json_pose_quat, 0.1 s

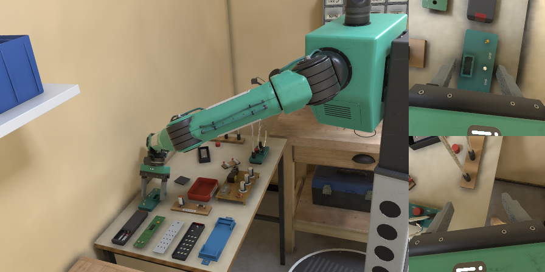R 570 -213 123, 45 32 -84, 58 -81 0, 88. L 659 415 24, -11 45 -88, 97 24 0, 74. Base. Camera -338 1208 887, 59 -67 -45, -78 -61 -11
{"right": {"position": [0.570, -0.213, 0.123], "rotation": [0.088, -0.912, -0.294, -0.273], "gripper": 0.088}, "left": {"position": [0.659, 0.415, 0.024], "rotation": [0.190, -0.598, -0.764, -0.149], "gripper": 0.074}, "base": [0.000, 0.000, 0.000]}

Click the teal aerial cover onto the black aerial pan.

{"left": {"position": [0.658, 0.419, 0.017], "rotation": [0.191, -0.598, -0.764, -0.148]}}
